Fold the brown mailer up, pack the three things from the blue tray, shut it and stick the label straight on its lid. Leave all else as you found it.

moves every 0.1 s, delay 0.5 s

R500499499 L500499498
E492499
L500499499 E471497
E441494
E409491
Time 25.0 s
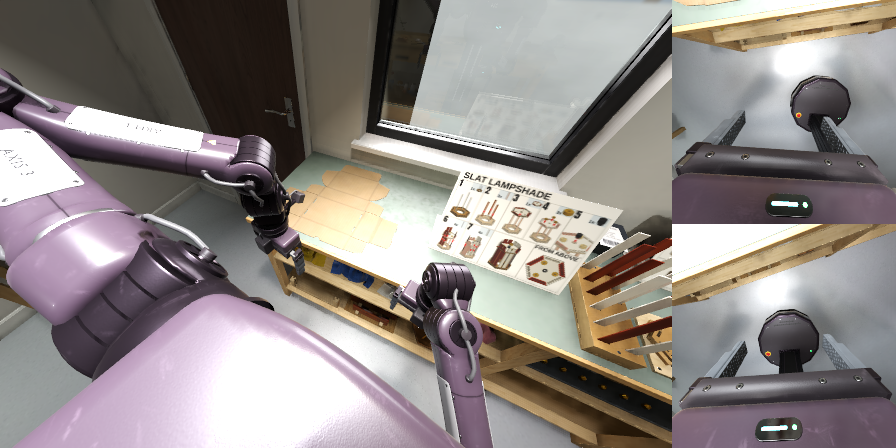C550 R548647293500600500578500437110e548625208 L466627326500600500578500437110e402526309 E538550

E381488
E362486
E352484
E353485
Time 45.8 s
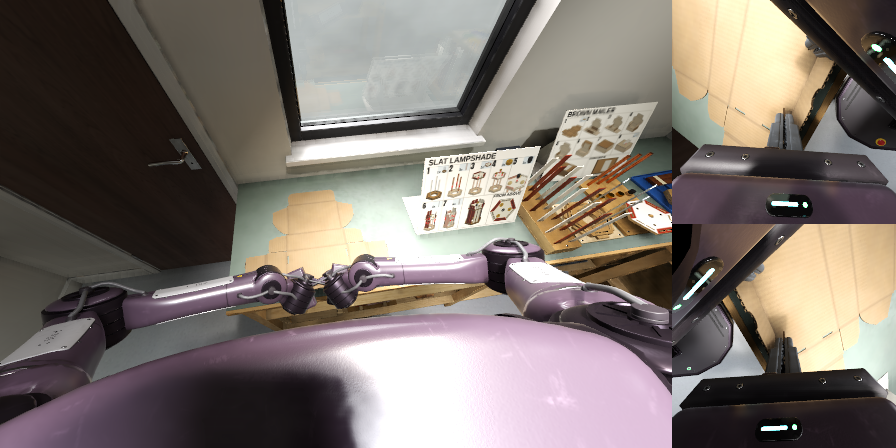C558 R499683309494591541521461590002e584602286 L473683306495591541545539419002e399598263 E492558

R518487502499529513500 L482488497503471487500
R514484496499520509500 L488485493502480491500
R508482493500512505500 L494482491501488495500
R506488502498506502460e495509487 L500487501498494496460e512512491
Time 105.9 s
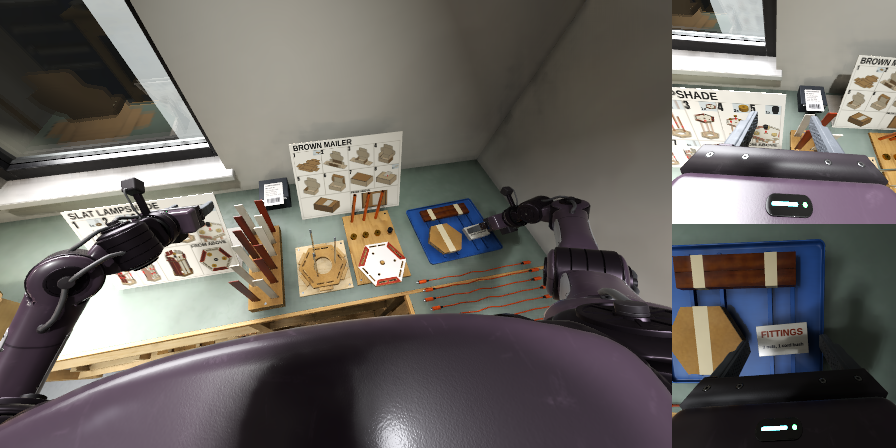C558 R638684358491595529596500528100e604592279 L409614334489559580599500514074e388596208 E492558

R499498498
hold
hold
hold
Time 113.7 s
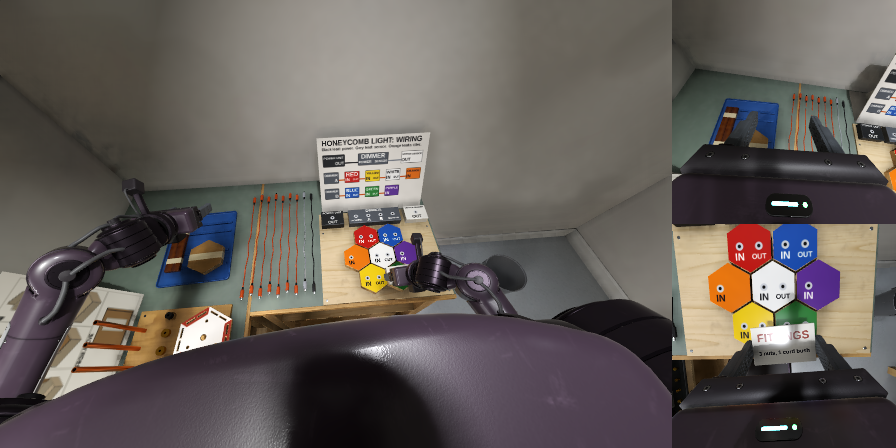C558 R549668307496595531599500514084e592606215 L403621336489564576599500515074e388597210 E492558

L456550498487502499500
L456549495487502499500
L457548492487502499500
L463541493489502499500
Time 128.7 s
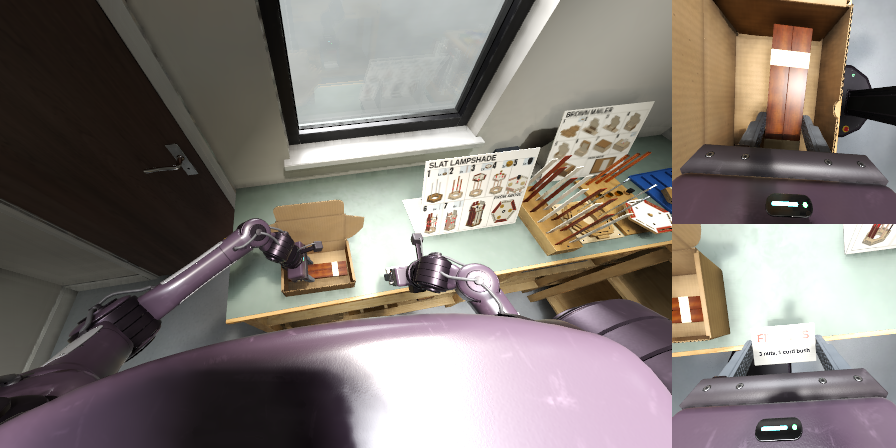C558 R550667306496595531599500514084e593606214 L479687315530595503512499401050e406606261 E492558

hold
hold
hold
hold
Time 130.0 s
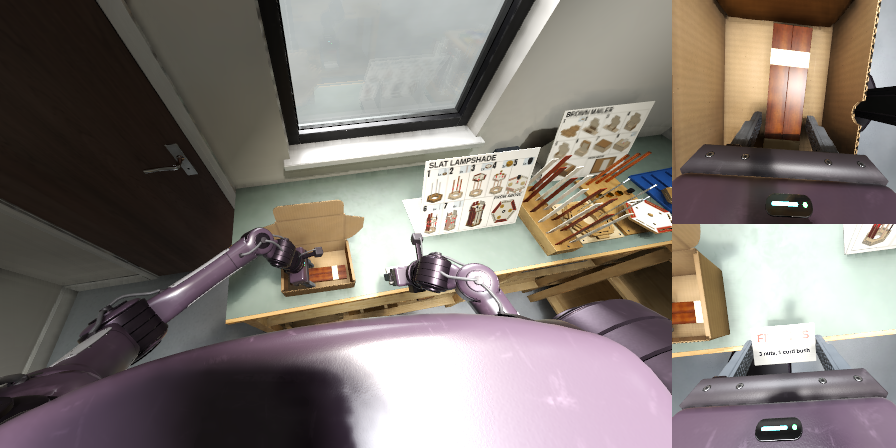C558 R549668306496595531599500514084e592606214 L478694315530595503513499401063e408607260 E492558

R496499500 L492456494501486500500
R476500509 L488474491500478499500
R455500519 L484488489500472499500
R446500524 L482495488500469499500
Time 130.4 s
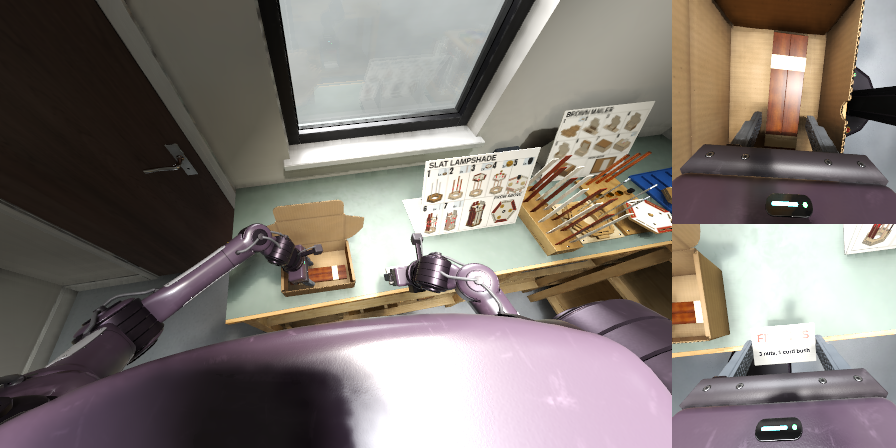C558 R549668306496595531599500514084e592606214 L478686315530595503513500401063e407606260 E492558

R444500524 L482496489501468499500
R445500523 L482497488501468500500
R446500522 L482496487501468500500
R446503521500501501500 L483496487501469500500
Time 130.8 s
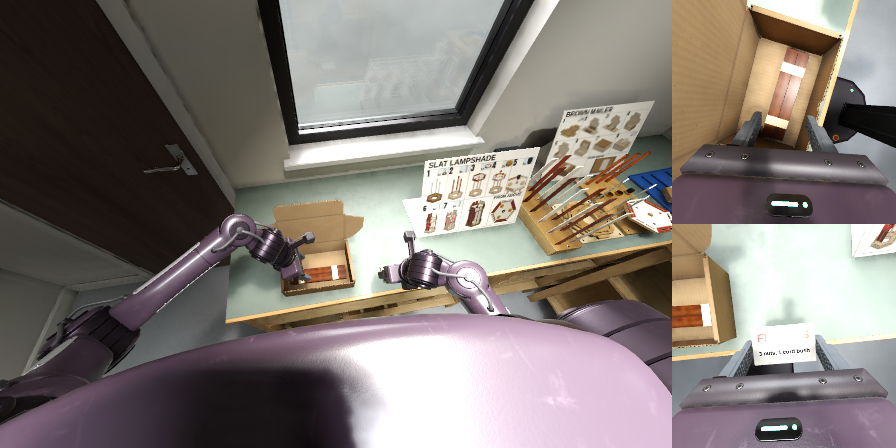C558 R542668310496595531599500514084e590609217 L474670313529595512538500407063e399603256 E492558

R445506520 L483496487501469500500
R445509519 L482496487501469499500
R450514516 L482497486501469499500e497498482
R469527509 L482496486501468500500e502502485
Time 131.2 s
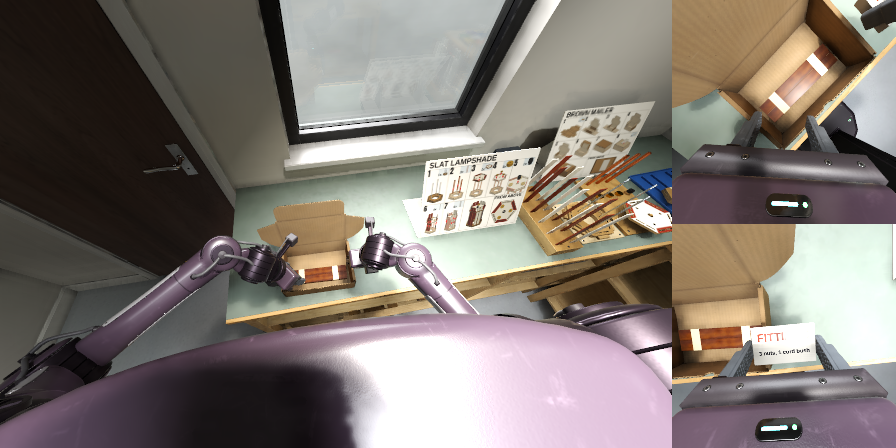C558 R516668322496595531599499514084e579619242 L465668307519595527581501441063e393603240 E492558

R490538502 L484496487500471500500
R502539498 L492497491500482500500
R504534498e502496511 L499499496
R502527498
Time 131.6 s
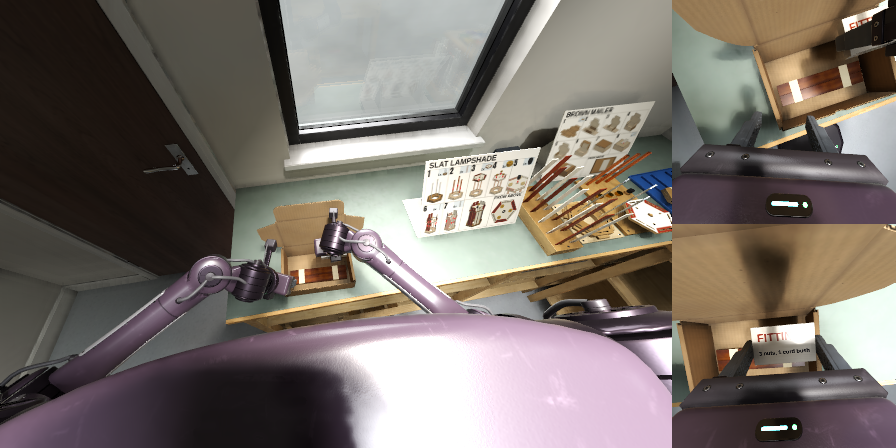C558 R494672330497595530599499513084e569621257 L458667302507594533598500479063e391602233 E492558

R500519499500500500514
R500509498500500500513
R501502499
hold
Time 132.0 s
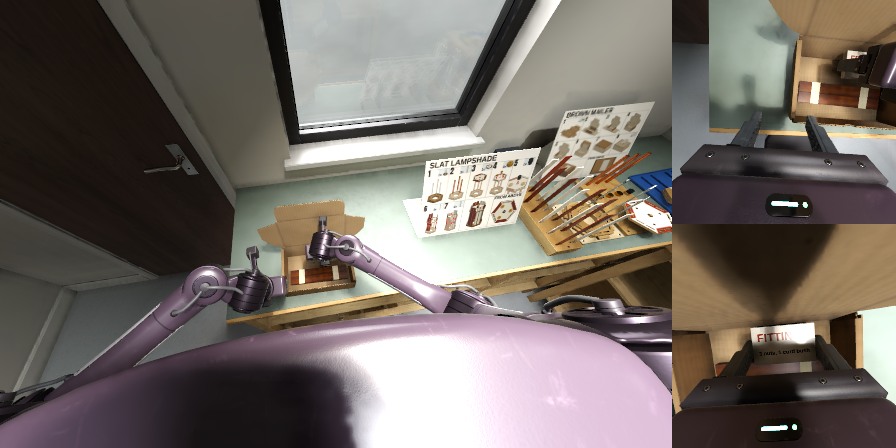C558 R489688331496595531599500513084e566619267 L453665298496594534599500514063e393604226 E492558

hold
R501499499
hold
hold
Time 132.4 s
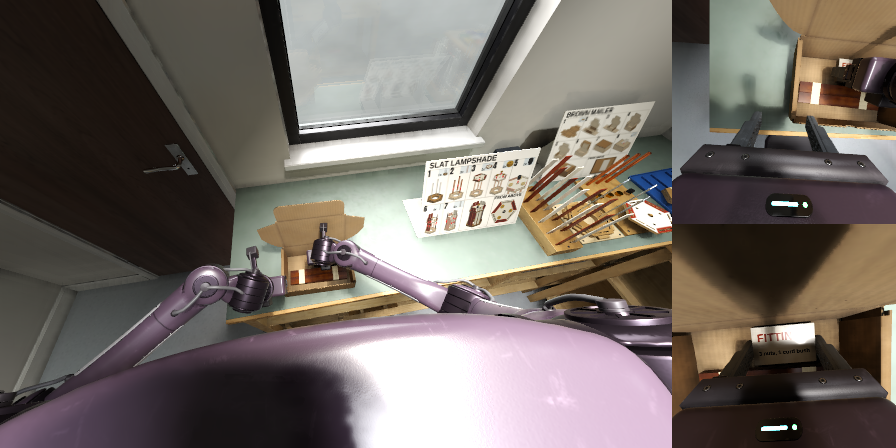C558 R489695331496595531599500513084e566618269 L453666298496594534599500513063e393604226 E492558

hold
hold
L502500499
hold
hold
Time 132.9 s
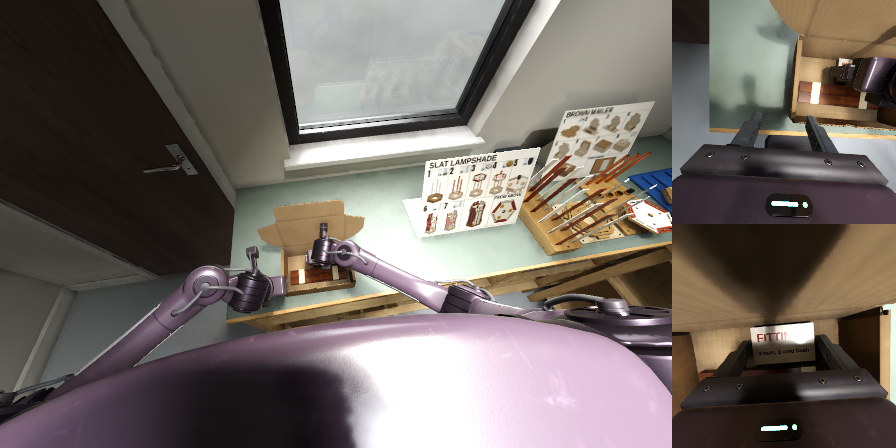C558 R489695331496595531599500513097e565618269 L453666298495594534599500513063e393604226 E492558

hold
R501474499
R502450498
R511448493
R522457486501500500462
R536471479
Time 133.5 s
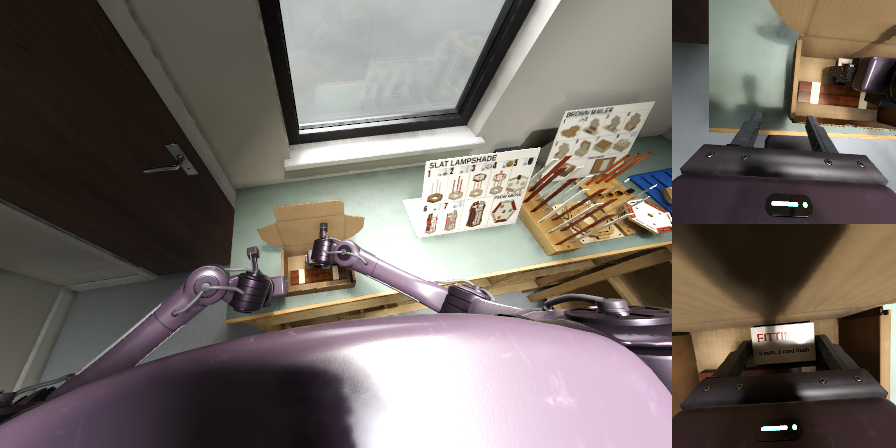C558 R489695331496595531599500513097e565618269 L453666298495594534599500513063e393604227 E492558

R546484473501500500500
R551490470
R552491469501500500500
R550491469
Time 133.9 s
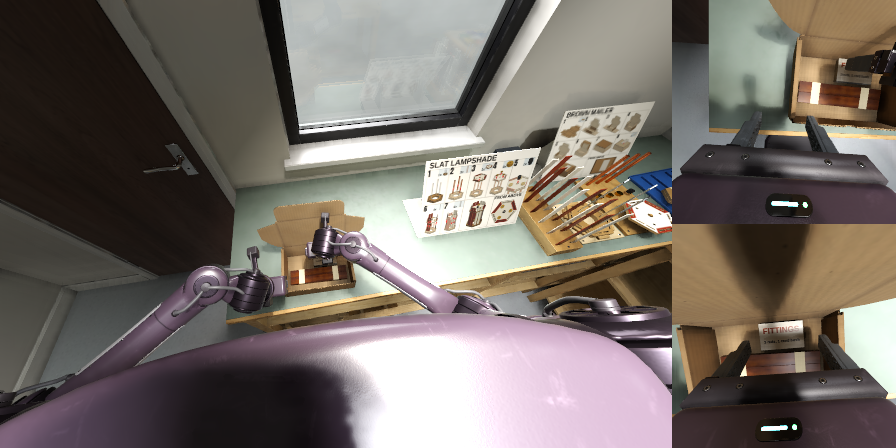C558 R492676329496595531599500513097e568619264 L453666298496594534599500513063e393604226 E492558

R546491471501499499500e540476468
R529494482
hold
hold
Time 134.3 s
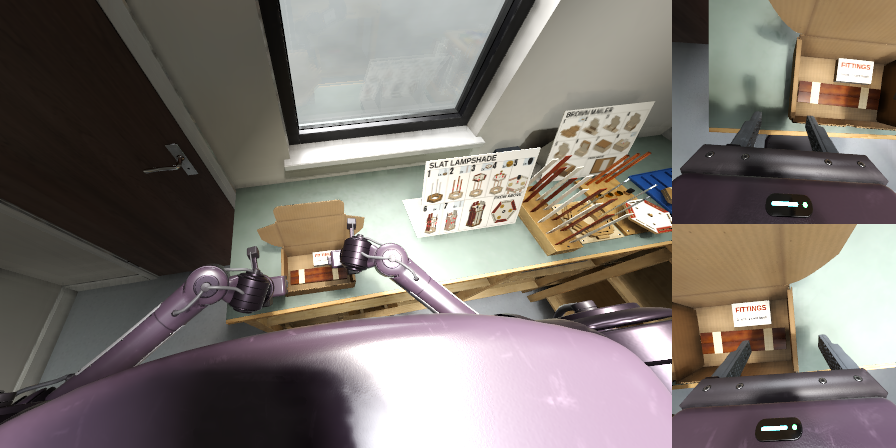C558 R511669318495594533599501513097e581618247 L453666298495594534599500513063e392604227 E492558

hold
hold
hold
L501499498
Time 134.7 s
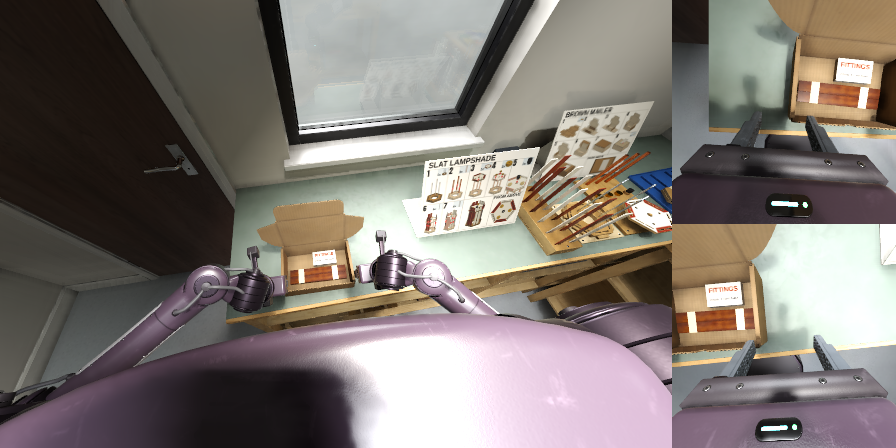C558 R526666309495594534599500514076e596610234 L453666299495594534599500513063e392604227 E492558

hold
hold
hold
B501498499
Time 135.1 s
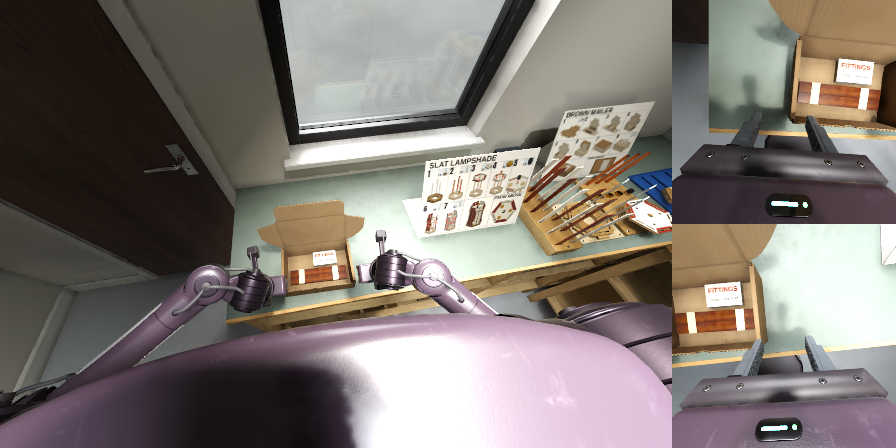C558 R527666309495594533599500514059e596610233 L453666299495594534599500513063e393604227 E492558

B502493496
B503487492
B503482489
B505477486
B506472483
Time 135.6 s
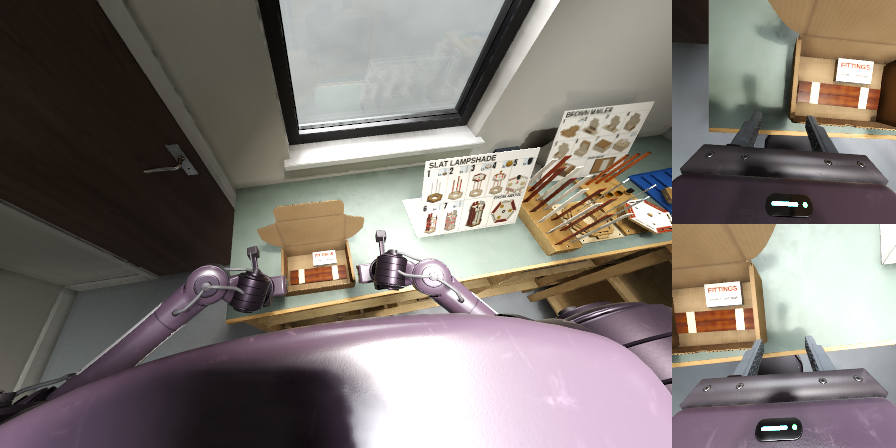C558 R527666309496594533599500514059e596610234 L453666298495594534599500513063e393604227 E492558

B507467480
B508463478
B509458475
B509454473
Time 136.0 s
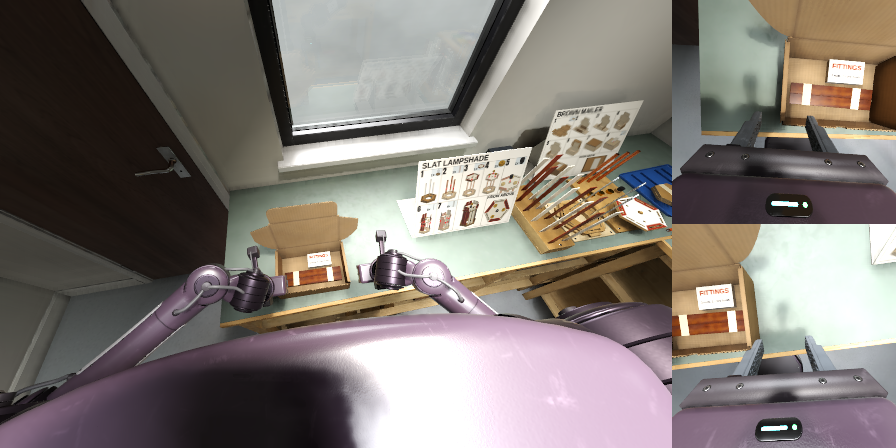C558 R527666309496594534599500514059e597610234 L453666299496594534599500513063e394604227 E492558

B510451470
B510448468
B511444466
B511441465
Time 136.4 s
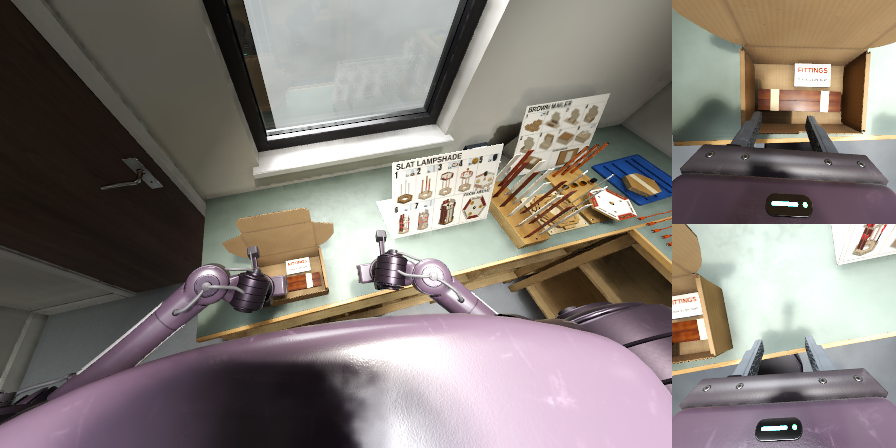C558 R527666309496594533599500514059e597610234 L453666299496594534599500513063e393604227 E492558

B512438463
B512436461
B513435461
B513434460
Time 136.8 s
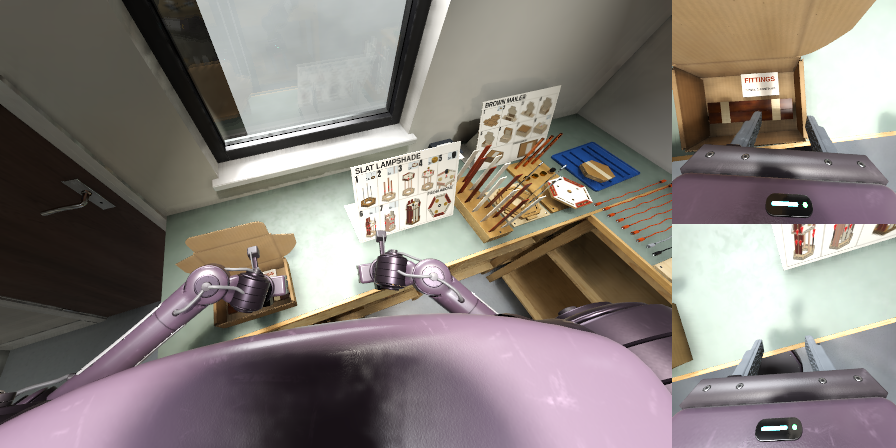C558 R527666309496594533599500514059e597610233 L453666298496594534599500513063e393604227 E492558

B513433460
B512432459
B513431459
B513432459
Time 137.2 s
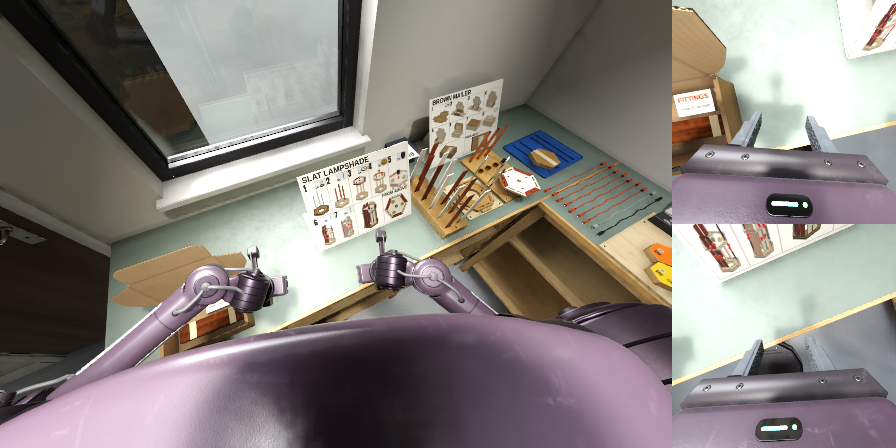C558 R527666309496594533599500514059e597610233 L453666298496594534599500513063e393604227 E492558

B513434460
B512435460
B512436461
B512437463
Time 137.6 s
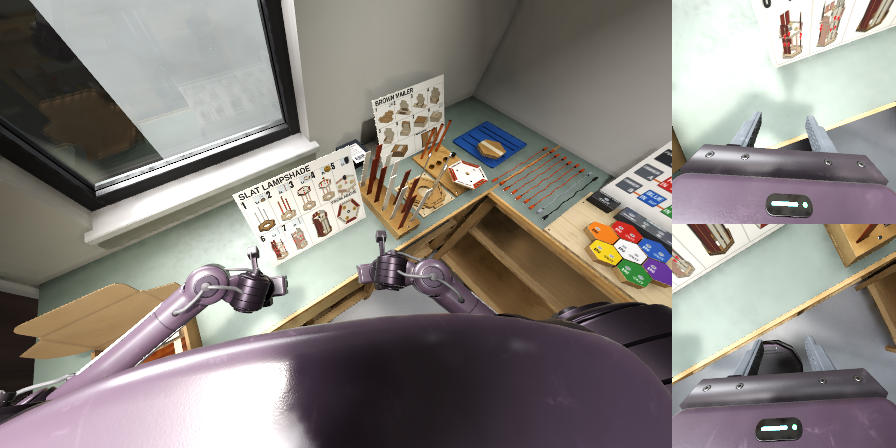C558 R527666308496594533599500514059e597610233 L453666298496594534599500513063e393604226 E492558

B512440464
B511443465
B511446467
R499499498501500500500 B510449470
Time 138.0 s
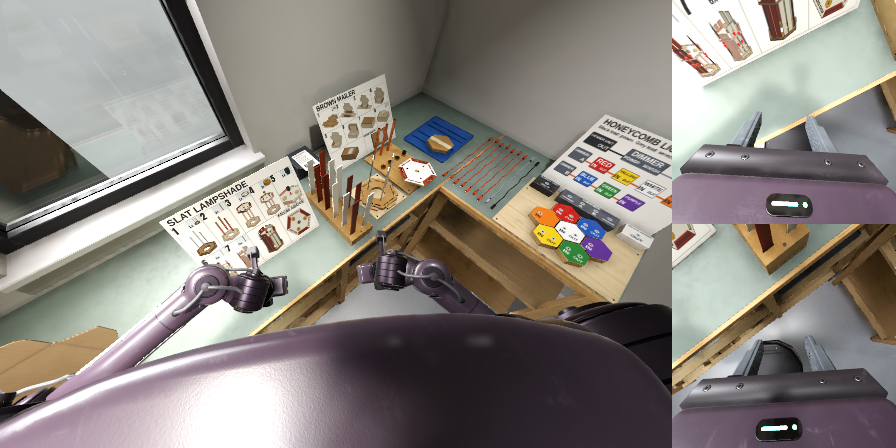C558 R526666308495594533599500514059e596610233 L453666298495594534599500513063e392604226 E492558

B509454472
B509458474
B508461476
B507465480
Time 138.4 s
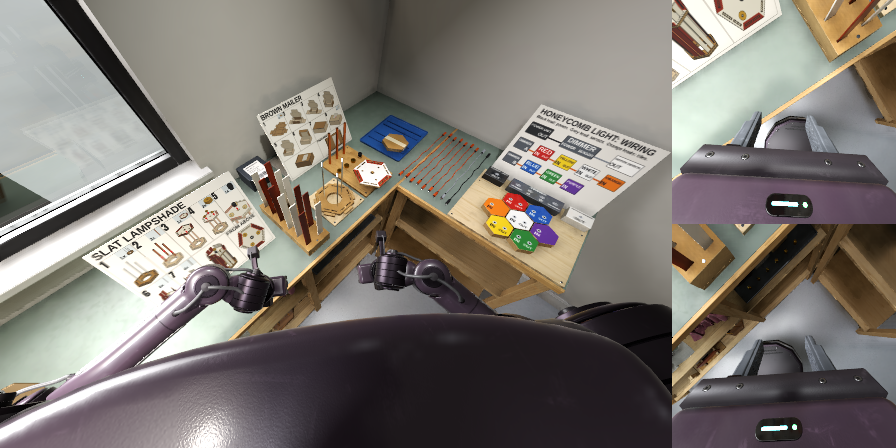C558 R526666308495594533599500514059e599610233 L453666298495594534599500513063e395604229 E492558

B506470483
B506476485
B505481487
B503486491
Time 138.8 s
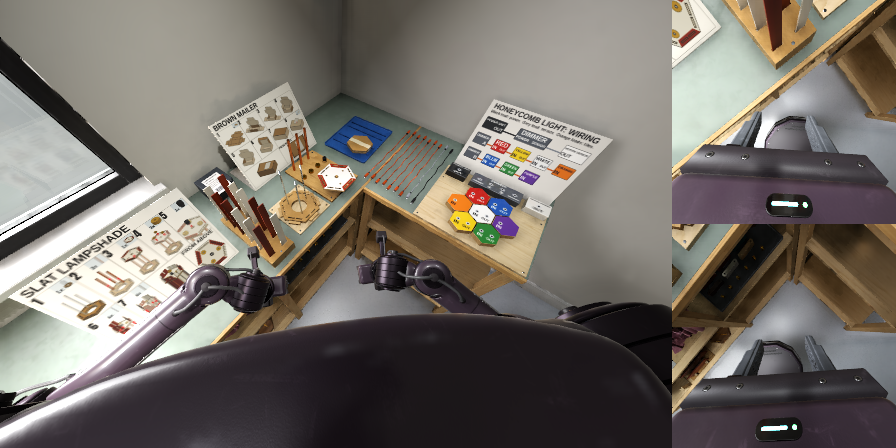C558 R526666308495594534599500514059e597609234 L453666298495594534599500513063e392604227 E492558

B502490495
hold
B503498499
B508498499
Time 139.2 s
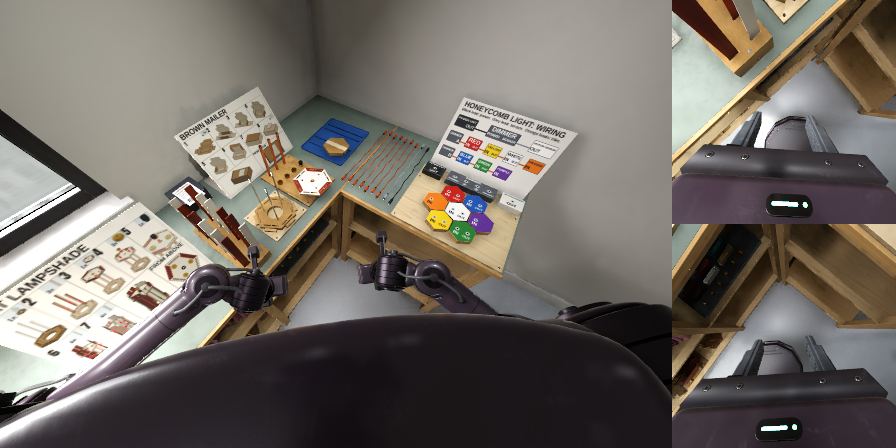C558 R526666308495594534599500514059e597609234 L452666298495594534599500513063e391604227 E492558

R499500500 B516497499
B523495498
B530492497
B536491497
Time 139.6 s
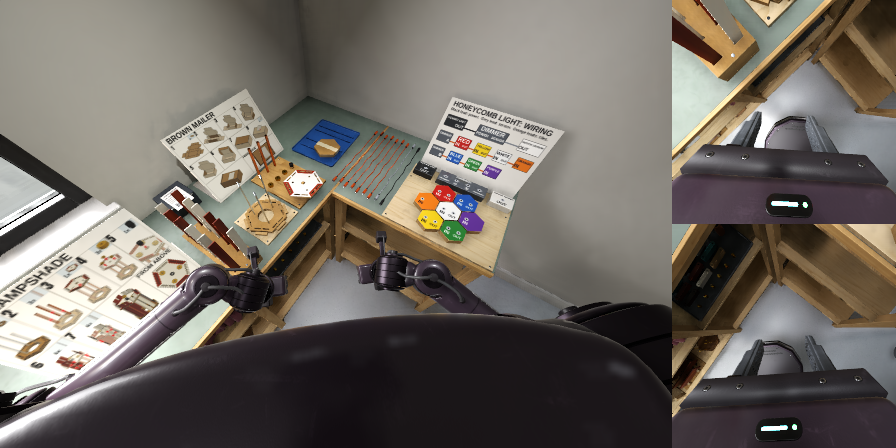C558 R526666308495594534599500514059e597609234 L452666298495594534599500513063e392604227 E492558

B541490497
B546489497
B550488496
B553487496
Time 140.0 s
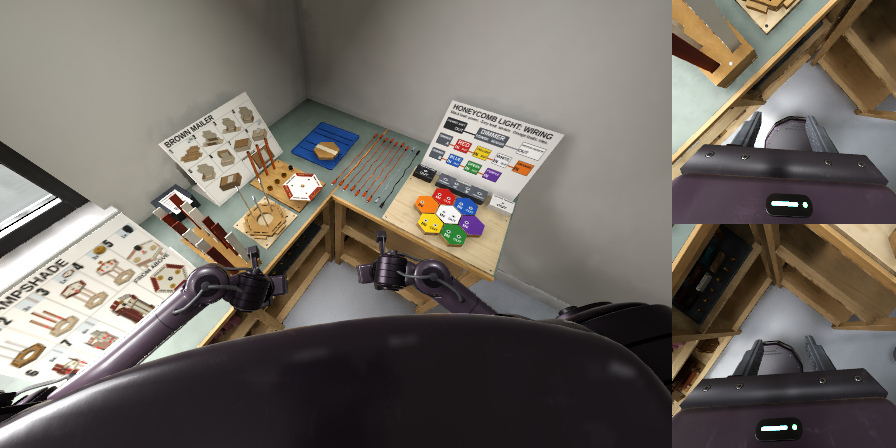C558 R527666310495594534599500514059e598609236 L453666299496594534599500513063e393604229 E492558

B554486496
B556486496
B556486495
B556486495
